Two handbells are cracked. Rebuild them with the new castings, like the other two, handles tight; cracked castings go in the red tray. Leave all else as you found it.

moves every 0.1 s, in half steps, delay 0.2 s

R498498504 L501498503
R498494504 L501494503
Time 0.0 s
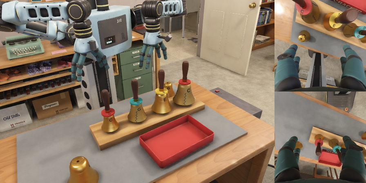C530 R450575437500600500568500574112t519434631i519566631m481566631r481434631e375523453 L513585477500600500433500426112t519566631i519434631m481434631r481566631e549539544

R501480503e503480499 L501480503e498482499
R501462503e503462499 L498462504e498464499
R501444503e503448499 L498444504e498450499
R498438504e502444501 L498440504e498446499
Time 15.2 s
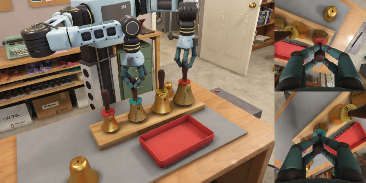C530 R491591437500600500587500451018t519482631i519516630m481516631r481485630e416541425 L546587465500600500586500551017t519517631i519484631m481484630r481516630e560535541

R501498503500642500500r500494501e503496499 L501500503500642500500i500498500m500498500
R499498502500642500500t500501500r500499500 L501500503500642500500r500501500
R499498502500642500500 L498498504500642500500
R498498504499644502500r500502500 L498498504498644499500
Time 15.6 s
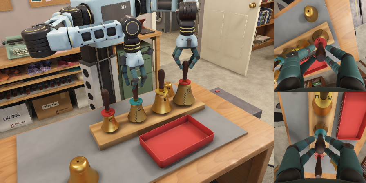C530 R491591437500600500534500406024t518479631i519519631m481519631r481478631e416540425 L546587465499600500598501482024t519520631i519480631m481480631r481520631e560536541

R498498504499644502500 L498498504498644499500
R500498504497644501500r500501500 L501498503498644499500
R501498503498642499500 L501500503500642500500
R501498503498642499500e503494499 L500500504500642500500
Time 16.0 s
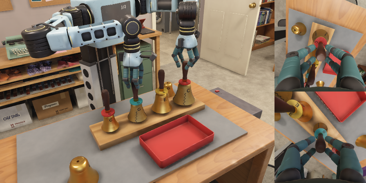C530 R491591437500600500453500412023t518480631i519520631m481520631r481480631e416541425 L546587465500600500553500415024t519520631i519480631m481480631r481520631e560536541

R499500502498642499500 L500500504500644500500
R499498502500642500500 L498498504498644499500
R498498504500644500500 L501498503498644499500
R501498503500644500500 L501498503500642500500
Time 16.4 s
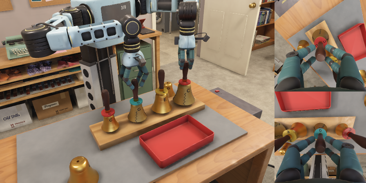C530 R491591437500600500403500475023t518480631i519520631m481520631r481480631e416540425 L546587466500600500473500404024t519520631i519480631m481480631r481520631e560536541

R501498503499642502500 L501498503500642500500
R501498503499642502500 L498498504500642500500
R500498504500642500500 L498498504500644500500
R498500504498644499500e500496500 L498500504500644500500
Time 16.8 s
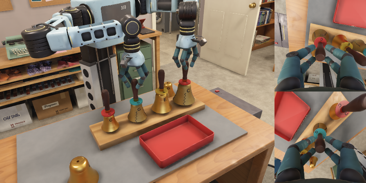C530 R491591437500600500416500554023t518480631i519520631m481520631r481480631e416541425 L546587465500600500411500455024t519520631i519480631m481480631r481520631e560536541

R498500504498644499500 L500500504500644500500
R499498502500642500500 L501500503499642502500
R501498503500642500500 L501498503499642502500
R501498503500642500500 L501498503499642502500
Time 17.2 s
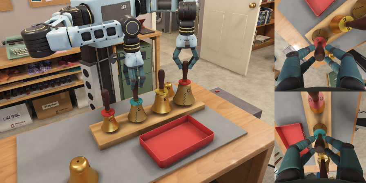C530 R491591437500600500483500599023t518480631i519520631m481520631r481480631e416541425 L546587466500600500407500536024t519520631i519480631m481480631r481520631e560536541

R501498503500644500500 L501498503500644500500
R498500504500644500500 L498500504500644500500
R498500504500636500500e503494499 L498500504500636500500
R499498502500596500500 L498498504500596500500
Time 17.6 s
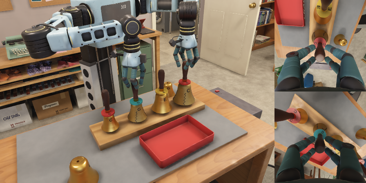C530 R491591437500600500562500579023t518480631i519520631m481520631r481480631e416541425 L546587466500600500463500593024t519520631i519480631m481480631r481520631e560536541

R501498503500552500500 L501498503500552500500
L501498503
hold
hold
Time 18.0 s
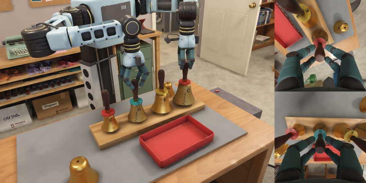C530 R491591437500600500588500547023t518480631i519520631m481520631r481480631e416540425 L546587466500600500505500600024t519520631i519480631m481480631r481520631e560536541

hold
Rt500505500i500495500m500495500r500506500 Lt500496500i500504500m500504500r500495500
R499498502500498500500 L498498504498498499500
R499498502500496500500t500505500i500495500 L498498504498496499500t500496500i500504500m500504500
Rt500505500i500495500m500495500r500506500 L501498503500496500500t500496500i500504500m500504500r500495500
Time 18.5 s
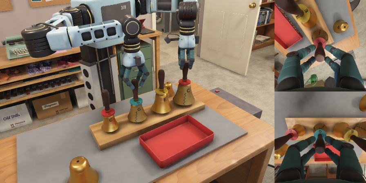C530 R491591437500600500589500547017t518484631i519517631m481517631r481483631e416540425 L546587466500600500505500600019t519517631i519482631m481482631r481517631e560536541

R498498504500496500500t500505500i500495500m500495500r500506500 L501500503500496500500t500496500i500504500m500504500r500496500
R498498504500496500500t500505500i500495500m500495500r500506500 L501500503500496500500t500496500i500504500m500504500r500496500
R501498503500494500500t500505500i500495500m500495500r500506500 L498500504500496500500t500496500i500504500m500504500r500495500
R501498503500488500500t500505500i500495500m500495500r500506500 L500498504500488500500t500496500i500504500m500504500
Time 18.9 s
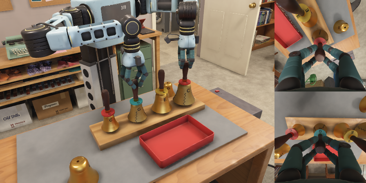C530 R491591437500600500587500549006t518489631i519512631m481512631r481489631e416540425 L546587465500600500503500600010t519513631i519487631m481486631r481513631e560536541

R501500503500452500500t500506500i500497500m500500499r500501500 L500498504500452500500t500496500i500504500m500504500r500495500
R500500504500408500500t500507497i500490496m500490496r500511495 L501498503500408500500t500496500i500504500m500504500r500495500
R498500504500376500500t500512494i500481491m500481491r500520490 L499498502500376500500t500496500i500505500m500499500r500499500
R498498504500364500500t500515491i500474485m500475487r500526485 L499498502500364500500t500499500i500501500m500502500r500498500
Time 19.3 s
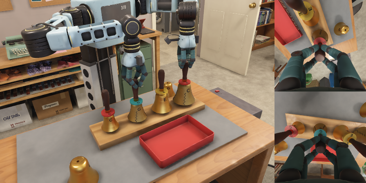C530 R491591437500600501573500568000t519494631i519509632m481509631r481492632e416541425 L546587466500600500479500598002t519508631i519491631m481490631r481508631e560536541

R499496502500360500500 L498498504498360499500t500493497i500510495m500511495r500490495
R501496503498358499500 L498500504498358499500t499488494i500518490m500520490r500481490
R501496503498358499500 L500498504498356499500t499485491i500523486m500524486r500476486
R500496504500356500500e503494499 L500498504500356500500t499486492i500522487m500522488r500478487
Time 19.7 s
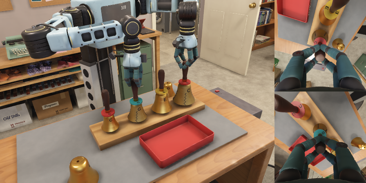C530 R491591436500600500503500600000t519496630i519507631m481506630r481495631e416541425 L546587465500600500415500553000t519506630i519494630m481493630r481505630e560537541

R498496504500356500500 L500498504500358500500
R498496504500356500500 L500496504500358500500t500487493i500521488
R498496504500358500500 L500496504500358500500
R500496504500358500500 L498496504500356500500
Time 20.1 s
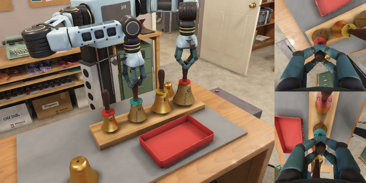C530 R491591437500600500421500561000t519496630i519507631m481505630r481495631e416541425 L546587465500600500407500464000t519505630i519494630m481493630r481504630e560536541

R500496504500358500500 L498498504500356500500
R500496504500358500500 L498498504500358500500
R498496504500358500500 L500498504500358500500
R498496504500356500500e503492499 L500498504500358500500
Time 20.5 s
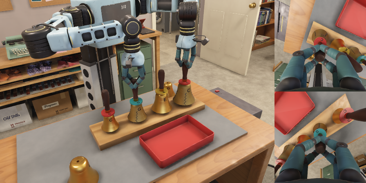C530 R491591437500600500400500494000t519496630i519507631m481506630r481495631e416541425 L546587465500600500454500411000t519505630i519494630m481493630r481504630e560536541

R499498502500356500500 L500498504500356500500
R501496503500358500500 L498498504500356500500
R501498503502358501500 L498498504500358500500e497490496
R499496502502358501500 L499498502500358500500
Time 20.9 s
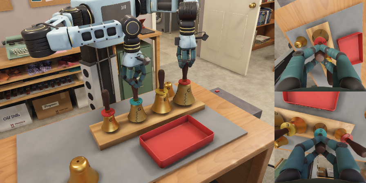C530 R491591437500600500437500422000t519496630i519507631m481505630r481495631e416540425 L546587465500600500535500406000t519505630i519494630m481493630r481504630e560537541

R498496504500356500500 L500498504500358500500
R498496504501356498500e502498501 L501498503500356500500
R500496504500358500500 L500498504500356500500e498504495
R501498503500358500500 L498498504500358500500
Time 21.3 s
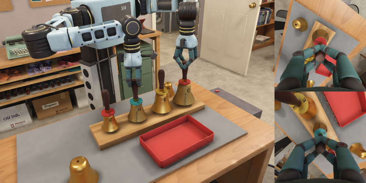C530 R491591437500600500514500401000t519496630i519507631m481505630r481495631e416541425 L546587465500600500592500462000t519505630i519494630m481493630r481504630e560535541

R500498504500358500500 L498498504500358500500
R498498504502356501500 L500498504500358500500
R499496502502356501500 L501498503500356500500
R499498502500364500500e503492499 L501498503499364502500
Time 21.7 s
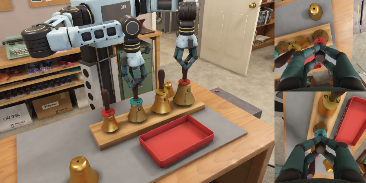C530 R491591437500600500582500443000t519496630i519507631m481505630r481495631e416541425 L546587465500600500591500542000t519505630i519494630m481493630r481504630e560536541

R501498503500404500500 L498498504499402502500
R500496504500448500500
L500498504500480500500
Rt499509495i500483491m500485492r500517491
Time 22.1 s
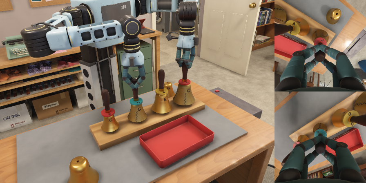C530 R491591437500600500600500501000t519496630i519507631m481505630r481495631e416540425 L546587465500600500550500587000t519505630i519494630m481493630r481504630e560536541

hold
hold
R498498504500504500500t499507496i500485492m500487493r500515492 L498498504500504500500t499489495i500519490m500519490r500482490
R499498502500514500500t499500499i500495497m500497498r500505497 L498498504500514500500t499498498i500507496m500508496r500494496
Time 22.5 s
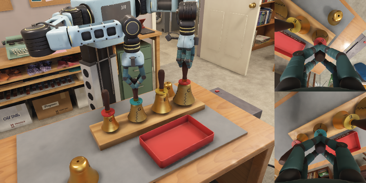C530 R491591437500600500600500503000t519496630i519507631m481506630r481495631e416540425 L547587465500600500548500588000t519505630i519494630m481493630r481504630e560536541

R499498502500552500500t499491501i500506500m500507501r500493500 L498498504500552500500t499508501i500494500m500495500r500507500
R499498502500594500500t499488501i500510500m500511501r500489500 L498498504500594500500t499512501i500489501m500490501r500512501
R500498504498624499500t500488501m500511501r500488500 L501498503500624500500i500488501m500488501r500512501
R500498504497636501500t500491501i500507501m500507501r500489501 L501498503500638500500t500508501i500489501m500489501r500511501
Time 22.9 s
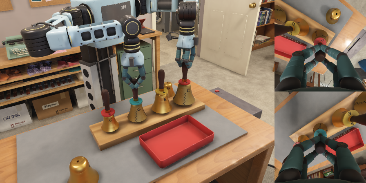C530 R491591436500600500595500470009t519486631i519512631m481512631r481489631e416540425 L546587465500600500574500567009t518513630i519488630m481489630r481511630e560536541

R500498504499640502500t500497500r500495500 L501500503500642500500t500502501i500496501m500496501r500505501
R499498502500642500500t500501500r500499500 L498500504500642500500i500500501r500501500
R499498502500644500500r500501500 L498500504500642500500t500499500i500502500m500501500r500499500
R499498502498644499500e498494499 L498498504500644500500r500498500
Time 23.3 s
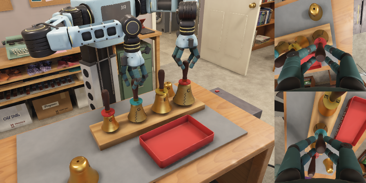C530 R491591437500600500553500415019t519481631i519517631m481517631r481482631e416541425 L546587465500600500600500502020t518517631i519482631m481482631r481518631e560536541

R499498502498644499500 L501498503500644500500m500501500
R501498503498642499500 L501498503500644500500
R500498504500642500500 L501498503500642500500
R500500504500642500500 L498498504500642500500
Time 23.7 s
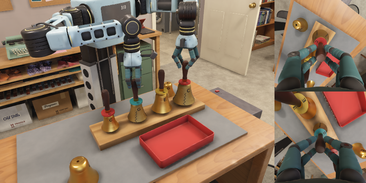C530 R491591436500600500463500407017t519483631i519517631m481517631r481483631e416540425 L546587465500600501561500421018t518517631i519483631m481483631r481517631e560536541

R498500504500644500500 L498498504497642501500
R499498502497644501500 L498500504497644501500
R499498502497644501500 L501500503500644500500
R501498503500642500500e504500500 L501500503500644500500
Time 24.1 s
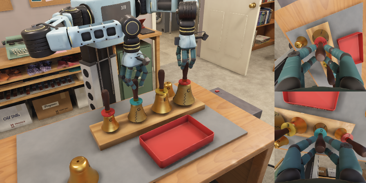C530 R491591437500600500411500455017t519483631i519517631m481517631r481483631e416541425 L546587465500600500493500400018t518517631i519483631m481483631r481517631e560536541

R501500503500642500500 L501498503500642500500
R501498503500642500500 L498498504500642500500
R500498504500644500500 L500500504500644500500
R500498504500644500500e503494499 L500500504500644500500
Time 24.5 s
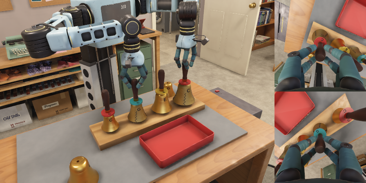C530 R491591436500600500407500536017t519483631i519517631m481517631r481483631e416541425 L546587465500600500422500438017t518517631i519483631m481483631r481517631e560536541

R498500504499644502500 L501500503499644502500
R499498502499642502500 L499498502499642502500
R499498502497642501500 L501498503499642502500
R501498503498642499500 L498498504498644499500
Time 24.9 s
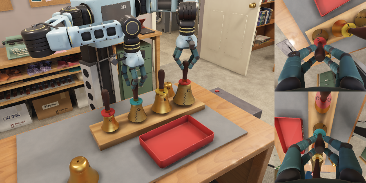C530 R491591437500600500463500593017t519483631i519517631m481517631r481483631e416540425 L546587465500600500401500516017t518517631i519483631m481483631r481517631e560536541

R501500503498644499500 L500498504498644499500
R501498503500644500500 L500498504500644500500
R498498504500644500500 L501498503500642500500
R498498504500636500500e504496500 L499500502500634500500
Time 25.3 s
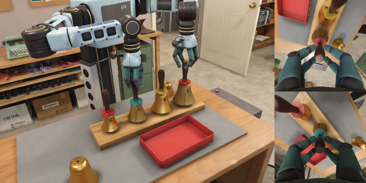C530 R491591437500600500553500585017t519483631i519517631m481517631r481483631e416541425 L546587466500600500455500589017t518517631i519483631m481483631r481517631e560536541

R498500504500596500500 L499500502500596500500
R499498502500552500500 L498500504500554500500
hold
R501498503
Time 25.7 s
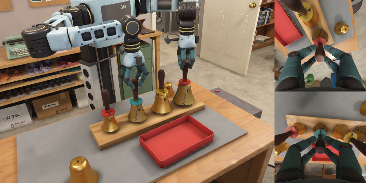C530 R491591437500600500588500548017t519483631i519517631m481517631r481483631e416541425 L546587465500600500503500600017t518517631i519483631m481483631r481517631e560536541

L501498503
hold
hold
hold
hold
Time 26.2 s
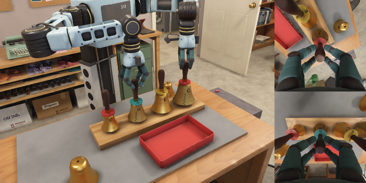C530 R491591437500600500589500546017t519483631i519517631m481517631r481483631e416541425 L546587465500600500506500600017t518517631i519483631m481483631r481517631e560536541

R499500502 L501502503
hold
hold
R501500503
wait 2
Rt500505500i500494500m500494500r500505500 L498498504500498500500t500495500i500505500m500505500r500495500
R499498502500498500500
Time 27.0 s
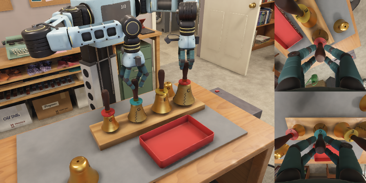C530 R491591436500600500589500546017t519483631i519517631m481517631r481483631e416541425 L547587465500600500506500600017t518517631i519483631m481483631r481517631e560536541

R499498502500496500500t500505500 L498498504500496500500t500495500i500505500m500505500r500494500
Rt500505500i500494500m500494500r500505500 L501498503500496500500t500495500i500505500m500505500r500494500
R500498504500496500500t500505500i500494500m500494500r500505500 L501500503500496500500t500495500i500505500m500505500r500494500
R500498504500488500500t500505500i500494500m500494500r500505500 L501500503500488500500t500495500i500505500m500505500r500494500
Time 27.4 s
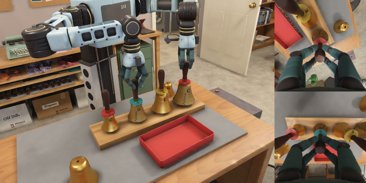C530 R491591436500600500588500547006t519489631i519511631m481511631r481488631e416541425 L546587465500600500504500600007t518511631i519488631m481488631r481511631e560536541

R500498504500450500500t500505500i500495500m500495500r500505500 L498500504500452500500i500505500m500503500r500495500
R499500502500408500500t500503498i500494497m500494497r500505498 L498498504500408500500t500499499i500502499m500502499r500498499
R499500502500378500500t500510495i500484492m500484492r500516493 L498498504500376500500t500492497i500511496m500512495r500489495
R499500502500364500500t500516492i500475486m500476486r500524487 L501498503500362500500t500487493i500519490m500521489r500481489
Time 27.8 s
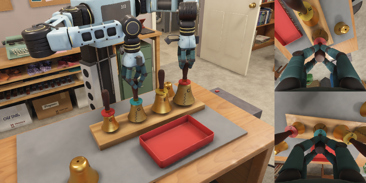C530 R491591437500600500574500567000t519493631i519507632m481507632r481491632e416541425 L546587465500600500481500598000t518508632i519492631m481491632r481507632e560536541

R498498504500358500500t500516492i500475485m500476486r500524486 L501498503500358500500t500483491i500524486m500525485r500476485
R498496504500358500500 L498498504498358499500
R500496504500358500500e501492498 L498496504498358499500i500522487m500523487
R501496503500358500500 L498496504500358500500r500477487
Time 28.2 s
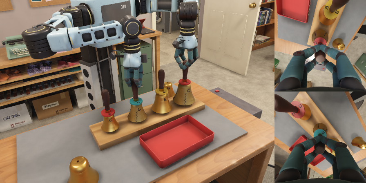C530 R491591436500600500504500600000t520495630i519506631m481504630r481493631e416541425 L547587465500600500416499554000t519505630i519494630m481494630r481505630e560536541

R501496503500356500500 L500496504500356500500
R499496502500356500500 L500496504500356500500
R498496504500356500500 L498496504500356500500
R498496504501358498500 L498496504500356500500
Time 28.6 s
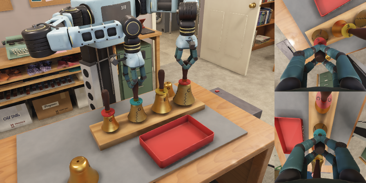C530 R491591436500600500429500570000t520495630i519506631m481504630r481493631e416541425 L546587465500600500403500475000t519505630i519494630m481494631r481504631e560537541

R500498504501358498500 L498496504500356500500
R500496504500358500500 L500496504500356500500
R500496504500356500500e503496499 L500496504500358500500
R500496504500356500500 L501496503500358500500
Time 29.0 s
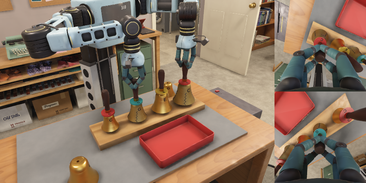C530 R491591436500600500400500495000t520495630i519506631m481504630r481493631e416541425 L546587465500600500454500411000t519505630i519494630m481494631r481504631e560537541

R498496504500356500500 L500496504500358500500
R498498504500358500500 L498496504500356500500
R498496504500358500500 L498496504500356500500
R501496503500358500500 L498496504500356500500
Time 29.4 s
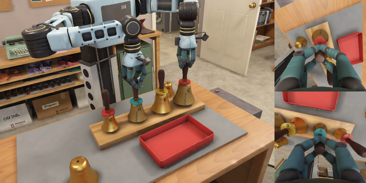C530 R491591436500600500444500417000t520495630i519506631m481504630r481493631e416541425 L546587465500600500543500410000t519505630i519494630m481494631r481504631e560537541

R501496503502356501500 L500496504500356500500e498492499
R500498504502356501500e503496499 L500496504500356500500
R498496504502356501500 L500496504502356501500
R498496504500358500500 L499496502500358500500
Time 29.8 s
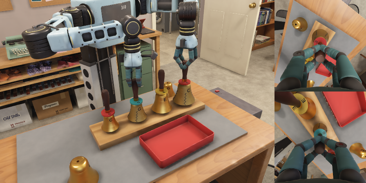C530 R491591437500600500524500403000t520495630i519506631m481504630r481493631e416541425 L546587465500600500596500472000t519505630i519494630m481494631r481504631e560536541

R498498504500358500500 L498496504500358500500
R498496504500358500500 L498496504500358500500r500478486
R499496502500356500500 L500496504500356500500
R501496503502364501500 L500496504500364500500
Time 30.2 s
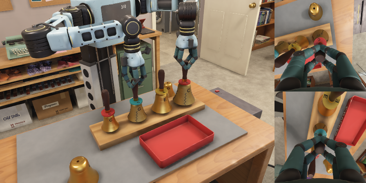C530 R491591437500600500582500443000t520495630i519506631m481504630r481493631e416541425 L546587465500600500591500542000t519505630i519494630m481494631r481504631e560535541

R501498503502402501500 L500496504500402500500
R500498504
R498498504500480500500
Re503492499 L498496504499494502500
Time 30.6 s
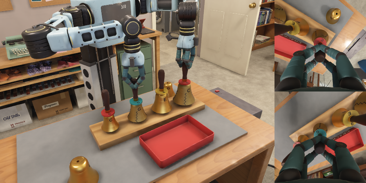C530 R491591436500600500600500501000t520495630i519506631m481504630r481493631e416541425 L547587465500600500550500587000t519505630i519494630m481494631r481504631e560535541

hold
hold
hold
hold
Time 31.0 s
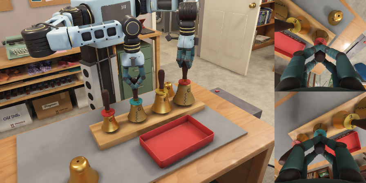C530 R491591436500600500600500503000t520495630i519506631m481504630r481493631e416540425 L546587465500600500548500588000t519505630i519494630m481494631r481504631e560535541

hold
hold
L498494504
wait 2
R498496504498502499500t499512493i500478487m500480488r500520488 L498494504500504500500t500488494i500519489m500520488r500481488
R498496504498512499500t499503498i500491494m500493495r500509495 L498494504500514500500t500497498i500508495m500509495r500493495
R500496504500550500500t499492501i500506499m500507500r500495500 L500494504500550500500t500508500i500494499m500495499r500507499
R500496504500592500500t499488501i500511500m500513500r500490500 L500494504498590499500t499512501i500489500m500490500r500512500
